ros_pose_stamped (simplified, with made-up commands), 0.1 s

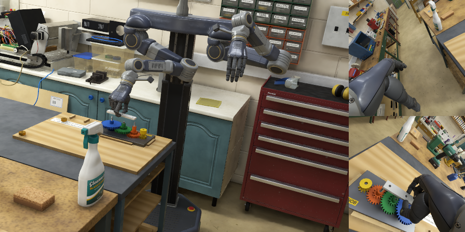R 446 -162 106, 0 -1 -100, 97 -24 1, 9, tips 18 30 107, 18 63 109, 6 45 62, -10 42 56, -22 42 51. L 447 278 360, 0 0 -100, -100 0 0, 96, tips 15 12 123, 21 -106 124, 4 -106 125, -13 -107 122, -28 -104 102. Base. Camera 2034 262 724, -93 -11 -34, -16 98 11
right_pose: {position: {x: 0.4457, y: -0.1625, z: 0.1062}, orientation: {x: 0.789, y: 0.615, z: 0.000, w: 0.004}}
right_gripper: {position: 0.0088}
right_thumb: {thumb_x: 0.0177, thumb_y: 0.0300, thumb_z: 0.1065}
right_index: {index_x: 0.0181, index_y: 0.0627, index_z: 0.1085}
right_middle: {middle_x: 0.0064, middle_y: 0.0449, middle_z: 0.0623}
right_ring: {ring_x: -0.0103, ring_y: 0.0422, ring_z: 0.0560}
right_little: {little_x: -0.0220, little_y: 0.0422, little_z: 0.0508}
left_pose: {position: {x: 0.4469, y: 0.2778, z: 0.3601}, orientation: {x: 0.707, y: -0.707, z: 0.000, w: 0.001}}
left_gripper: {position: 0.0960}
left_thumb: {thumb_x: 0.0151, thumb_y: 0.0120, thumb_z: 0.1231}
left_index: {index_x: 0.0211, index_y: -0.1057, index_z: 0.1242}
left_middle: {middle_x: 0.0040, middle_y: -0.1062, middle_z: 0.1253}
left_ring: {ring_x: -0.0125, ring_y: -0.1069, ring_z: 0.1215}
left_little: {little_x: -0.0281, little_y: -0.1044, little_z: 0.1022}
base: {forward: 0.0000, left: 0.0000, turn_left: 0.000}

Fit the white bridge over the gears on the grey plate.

right_pose: {position: {x: 0.4437, y: -0.1533, z: 0.0989}, orientation: {x: 0.779, y: 0.627, z: 0.000, w: -0.001}}
right_gripper: {position: 0.0000}
right_thumb: {thumb_x: 0.0176, thumb_y: 0.0340, thumb_z: 0.1044}
right_index: {index_x: 0.0190, index_y: 0.0564, index_z: 0.1059}
right_middle: {middle_x: 0.0065, middle_y: 0.0441, middle_z: 0.0630}
right_ring: {ring_x: -0.0105, ring_y: 0.0424, ring_z: 0.0559}
right_little: {little_x: -0.0215, little_y: 0.0417, little_z: 0.0511}
left_pose: {position: {x: 0.4473, y: 0.2775, z: 0.3601}, orientation: {x: 0.707, y: -0.707, z: 0.000, w: 0.000}}
base: {forward: 0.0000, left: -0.0001, turn_left: 0.000}
